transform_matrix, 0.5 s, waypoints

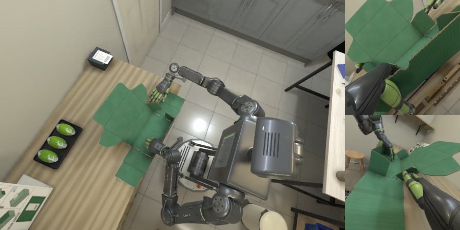R 501 -243 866, -14 32 -94, 36 90 25, 29, tips 56 104 74, 25 142 98, 4 153 102, -18 145 98, -40 123 85. L 415 67 862, 8 -1 -100, -97 23 -8, 96, tips 16 8 123, 21 -106 124, 4 -106 125, -13 -107 121, -28 -104 102. Base. Camera 348 190 1885, 5 -32 -94, -92 -39 9
right matrix: -0.920 0.365 -0.142 0.501 0.306 0.896 0.322 -0.243 0.245 0.253 -0.936 0.866; gripper: 0.029; thumb: 0.056 0.104 0.074; index: 0.025 0.142 0.098; middle: 0.004 0.153 0.102; ring: -0.018 0.145 0.098; little: -0.040 0.123 0.085
left matrix: -0.228 -0.971 0.078 0.415 -0.974 0.228 -0.013 0.067 -0.006 -0.079 -0.997 0.862; gripper: 0.096; thumb: 0.016 0.008 0.123; index: 0.021 -0.106 0.124; middle: 0.004 -0.106 0.125; ring: -0.013 -0.107 0.121; little: -0.028 -0.104 0.102
base: 0.000 0.000 0.000

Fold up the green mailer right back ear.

right matrix: -0.767 0.631 -0.119 0.479 0.599 0.769 0.223 -0.170 0.232 0.100 -0.968 0.876; gripper: 0.030; index: 0.027 0.143 0.097; middle: 0.005 0.154 0.101; ring: -0.017 0.145 0.098
left matrix: -0.240 -0.971 0.009 0.411 -0.971 0.240 -0.001 0.066 -0.001 -0.009 -1.000 0.848; index: 0.021 -0.107 0.124; middle: 0.007 -0.107 0.128; little: -0.028 -0.105 0.102
